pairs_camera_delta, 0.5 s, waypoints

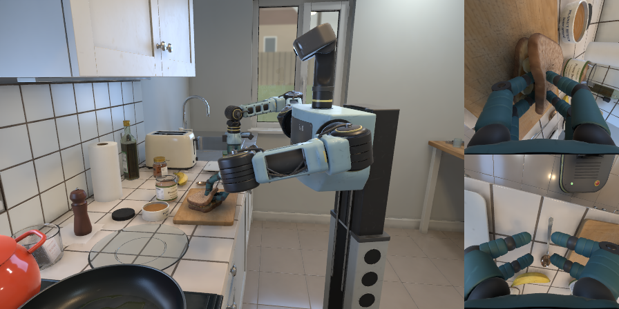R 8 29 1371, 0 97 25, 10 25 -96, 24, tips 19 -20 109, 19 20 109, -19 20 109, -19 -20 109. L -77 146 1107, -69 63 37, -67 -74 1, 7, tips 19 12 131, 19 -11 131, -19 -10 131, -19 13 131. Base. Camera 489, 0 -97 -25

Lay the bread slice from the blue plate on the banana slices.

R: position x=+0 y=+0 z=-1 rotation rx=+0.0 ry=+0.0 rz=+0.2 grip=-1 thumb thumb_x=+0 thumb_y=+0 thumb_z=+0 index index_x=+0 index_y=+0 index_z=+0 middle middle_x=+0 middle_y=+1 middle_z=+0 ring ring_x=+0 ring_y=+0 ring_z=+0 | L: position x=+6 y=+0 z=-1 rotation rx=-0.1 ry=+3.1 rz=+0.7 grip=-1 thumb thumb_x=+0 thumb_y=-1 thumb_z=+0 index index_x=+0 index_y=+1 index_z=-1 middle middle_x=+0 middle_y=+2 middle_z=-1 ring ring_x=+0 ring_y=-2 ring_z=-1 | base forward=+0 left=+0 turn_left=+0.0
